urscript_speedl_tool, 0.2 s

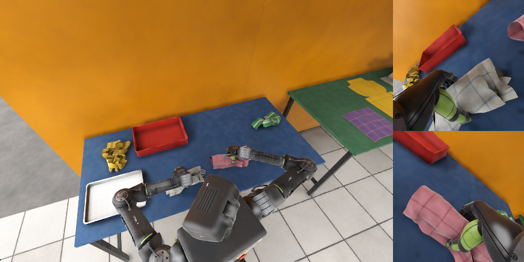R 206 1033 685, -1 100 0, -24 -1 97, 47, tips 18 8 124, 21 73 125, 4 66 127, -12 67 121, -28 68 109. L -92 1043 546, 0 100 1, 38 1 -93, 80, tips 16 3 124, 21 -93 125, 3 -92 125, -13 -90 121, -28 -89 109. Base. Camera 1909, -1 74 67, 100 2 0

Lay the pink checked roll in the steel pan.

speedl(in_tool([0.003, 0.008, -0.046, 0.00, 0.00, 0.00]), a=5) # right
rq_move(170) # right
set_thumb([0.000, 0.000, 0.000]) # right
set_index([0.000, 0.000, 0.000]) # right
set_middle([0.000, 0.000, 0.000]) # right
set_ring([0.000, 0.000, 0.000]) # right
set_little([0.000, 0.000, 0.000]) # right
speedl(in_tool([-0.001, -0.007, -0.034, 0.00, 0.00, 0.00]), a=5) # left
rq_move(80) # left
set_thumb([0.000, 0.000, 0.000]) # left
set_index([0.000, 0.000, 0.000]) # left
set_middle([0.000, 0.000, 0.000]) # left
set_ring([0.000, 0.000, 0.000]) # left
set_little([0.000, 0.000, 0.000]) # left
set_base([0.000, 0.000, 0.00])
